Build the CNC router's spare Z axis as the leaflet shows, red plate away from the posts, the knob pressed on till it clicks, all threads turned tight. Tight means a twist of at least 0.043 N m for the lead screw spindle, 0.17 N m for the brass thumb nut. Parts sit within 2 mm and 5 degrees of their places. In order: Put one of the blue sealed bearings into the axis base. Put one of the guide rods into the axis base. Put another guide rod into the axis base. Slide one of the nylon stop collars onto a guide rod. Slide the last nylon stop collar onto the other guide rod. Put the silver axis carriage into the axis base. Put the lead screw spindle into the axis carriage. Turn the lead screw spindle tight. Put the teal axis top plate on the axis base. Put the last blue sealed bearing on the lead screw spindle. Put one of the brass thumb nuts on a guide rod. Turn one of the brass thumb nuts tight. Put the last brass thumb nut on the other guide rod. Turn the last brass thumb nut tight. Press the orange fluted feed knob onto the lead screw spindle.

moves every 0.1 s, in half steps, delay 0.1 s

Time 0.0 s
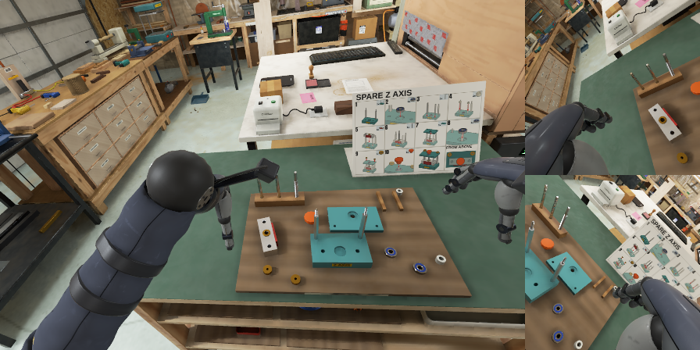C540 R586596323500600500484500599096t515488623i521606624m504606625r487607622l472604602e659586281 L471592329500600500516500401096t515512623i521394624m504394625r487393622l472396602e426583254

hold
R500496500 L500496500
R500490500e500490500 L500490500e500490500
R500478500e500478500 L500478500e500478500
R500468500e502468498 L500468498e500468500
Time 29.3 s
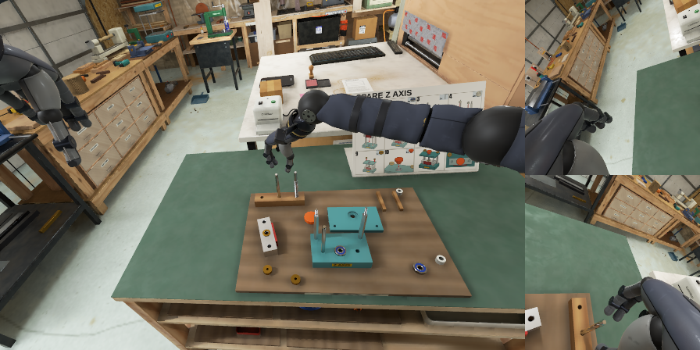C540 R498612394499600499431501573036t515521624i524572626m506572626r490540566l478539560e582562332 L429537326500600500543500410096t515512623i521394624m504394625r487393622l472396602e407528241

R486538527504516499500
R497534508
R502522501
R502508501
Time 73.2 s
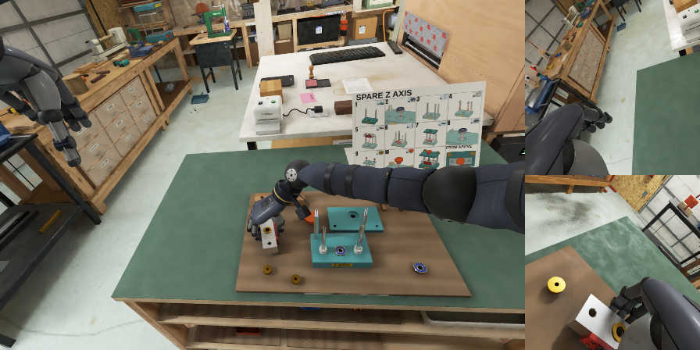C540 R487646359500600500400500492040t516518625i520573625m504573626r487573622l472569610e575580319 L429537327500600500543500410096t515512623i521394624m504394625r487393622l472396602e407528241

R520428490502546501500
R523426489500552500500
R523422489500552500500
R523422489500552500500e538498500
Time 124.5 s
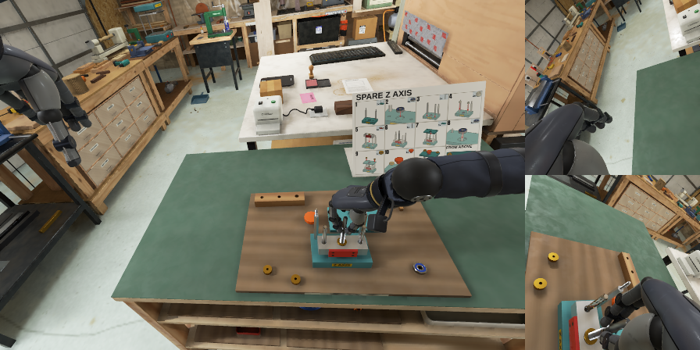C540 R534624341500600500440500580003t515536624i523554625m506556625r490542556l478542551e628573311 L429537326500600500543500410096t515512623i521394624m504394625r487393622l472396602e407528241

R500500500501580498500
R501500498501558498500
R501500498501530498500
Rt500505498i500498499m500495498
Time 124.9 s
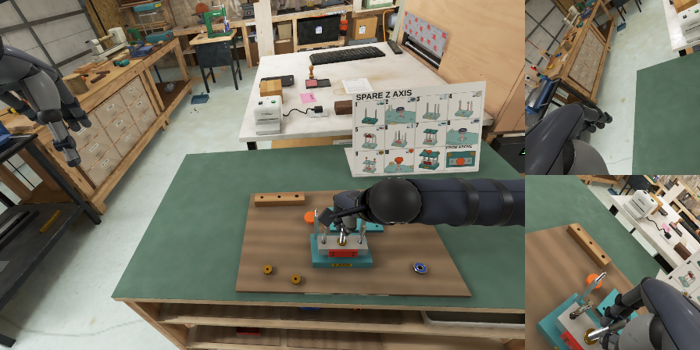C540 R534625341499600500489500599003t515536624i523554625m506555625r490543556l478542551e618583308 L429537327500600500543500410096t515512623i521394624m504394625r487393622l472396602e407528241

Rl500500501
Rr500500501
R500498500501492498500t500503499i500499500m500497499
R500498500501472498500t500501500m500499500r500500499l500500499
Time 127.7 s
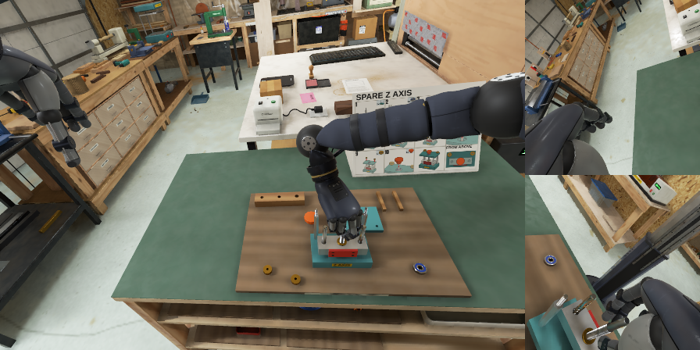C540 R534624342500600500542500409017t515531624i524563625m506563626r490540566l478539560e588552336 L429537326500600500543500410096t515512623i521394624m504394625r487393622l472396602e407528241

hold
Rt500505500i500495500m500494500
R500500500502500501500
Ri500495500m500494500
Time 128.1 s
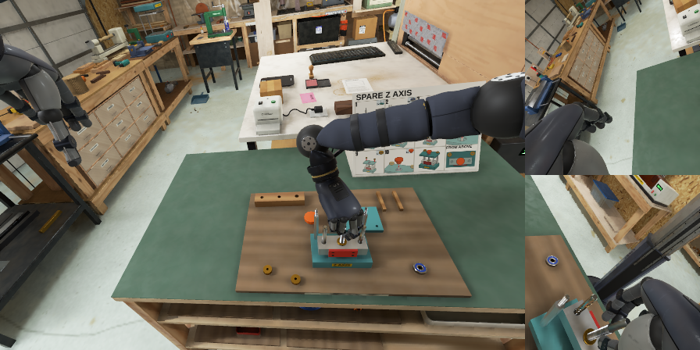C540 R534624342500600500542500409012t515533624i524560625m506560626r490540566l478539560e588552336 L429537326500600500543500410096t515512623i521394624m504394625r487393622l472396602e407528241

Rt500504500i500495500m500494500
Rt500504500i500495500m500494500
R501500498500504500500t500499500i500494500m500499499
R500500500500522500500t500504499i499498499m500498498
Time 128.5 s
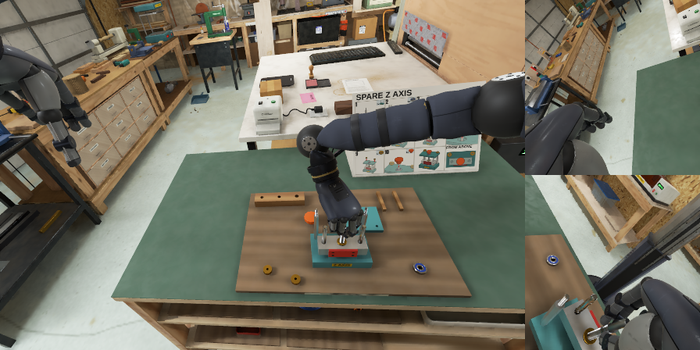C540 R534624342500600501542501409005t515535625i524555626m507555627r490540566l478539560e589552336 L430537326500600500543500410096t515512623i521394624m504394625r487393622l472396602e407528241

R500502500500542500500t501509497i498498498m499496497r500500498l501501498
R502502501500566500500r500500497e546504495
R502502501499586502500i499497499l501500497
R502500501499598502500m500496499r500500497l500500498
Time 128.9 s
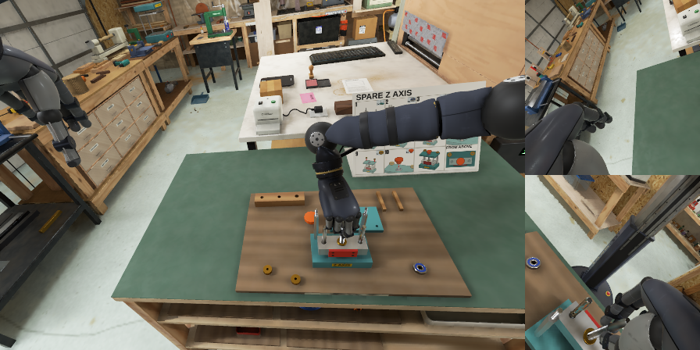C540 R534625342500600501505501400004t515537624i524556625m506555625r490540564l479540558e598553335 L429537326500600500543500410096t515512623i521394624m504394625r487393622l472396602e407528241

R503500499499604502500t501508498i499495499r500500497l500500498e591502476
R501502496499606502500t501509497i499494498m500496498r500500497l501500498
R503502499501606503500m500495498r500500497l501501498
R503500499501602503500l500501498e583488467
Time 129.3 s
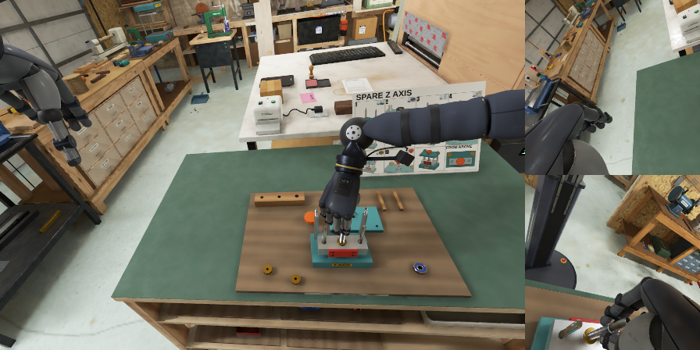C540 R534625342501600501434501425003t515537624i524555626m506554625r490540561l479539555e617553329 L430537327500600500543500410096t515512623i521394624m504394625r487393622l472396602e407528241

R501500498499598502500m500496498r500501497l500500498
R501502498500588500500l500500498
R501502496502578501500
R501500496501572503500e535510472
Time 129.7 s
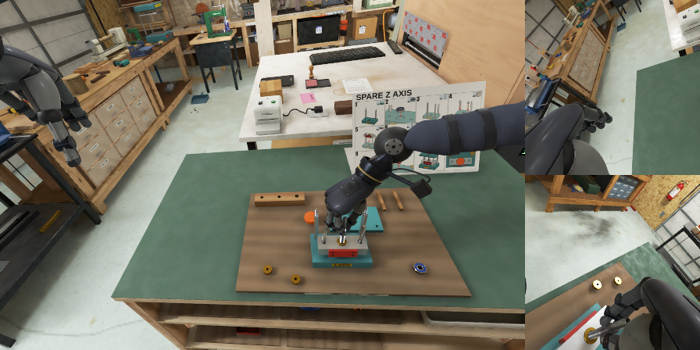C540 R534625342501600500401501485003t514537624i524555626m506554625r490541558l479540552e629550324 L429537326500600500543500410096t515512623i521394624m504394625r487393622l472396602e407528241

R499500496499572502500r499501499l500501499e528542461
R499500496500574500500e520564454
R499500497502578501500e507580448
R498502499502588501500r500501499l500501499e491588446
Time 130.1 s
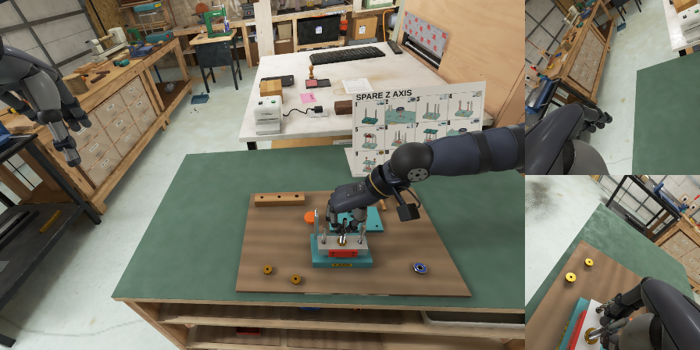C540 R534625341500600500408500538003t514537624i524555626m506554625r490542557l478541551e633562315 L430537327500600500543500410096t515512623i521394624m504394625r487393622l472396602e407528241

R500502500502600501500
R498500499503606499500
R498500499503602499500
R498500499503586499500
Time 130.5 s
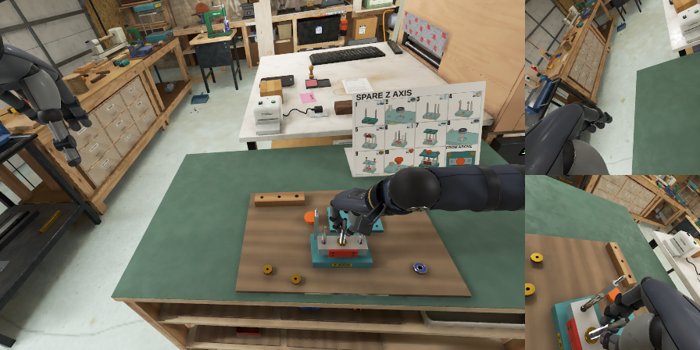C540 R534626341499600500457500590003t514537624i524555626m506554625r490542556l478542551e624580306 L430537326500600500543500410096t515512623i521394624m504394625r487393622l472396602e407528241

R498500499501566498500
R498498499501538498500
hold
hold
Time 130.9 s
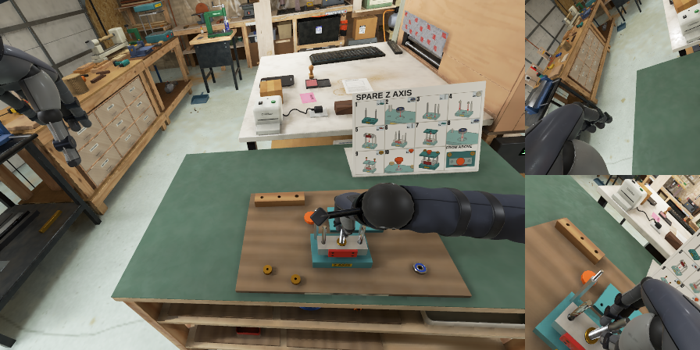C540 R534626341499600501496499600003t514537624i524555626m506554625r490542556l478542551e615587303 L429537327500600500543500410096t515512623i521394624m504394625r487393622l472396602e407528241

hold
Rt503510497r500501500
hold
hold
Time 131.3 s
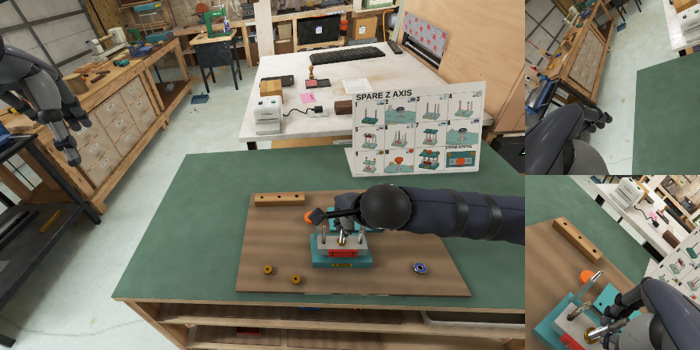C540 R534626341500600501495499600003t515537624i524555626m506554625r490543556l478542551e615587304 L430537327500600500543500410096t515512623i521394624m504394625r487393622l472396602e407528241

Rt502506498i499496498m500497499
Rl501500501
Rr500500501l501499501
Rt502507498m500497499
R501496498500496500500t502505499i499497499m500498499
R501496498500480500500t501502500i500499500m500499500r500500499l500501500e521480512
R500498500500458500500t500499500i500501500m500501500
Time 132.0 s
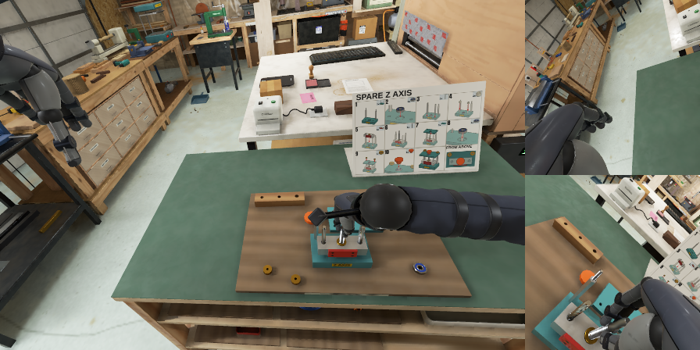C540 R534626341500600501492499600004t515536624i524555625m506555626r490543557l479541552e617586305 L429537327500600500543500410096t515512623i521394624m504394625r487393622l472396602e407528241

R502498501500434500500t500498500i500502500m500502500
R503498499498414499500t499497500i500503500m500504500
R503500499498402499500t499496500i500504500m500505500
R503502499498398499500t500497500i499505500m500506500r500499502l501498502
